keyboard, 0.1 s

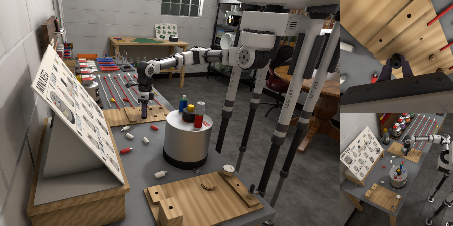R -95 484 989, -1 100 -1, 5 1 100, 25. Base. Camera 518, 3 43 90, 100 -7 0

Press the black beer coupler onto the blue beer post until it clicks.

> d1 r8 s2 x10
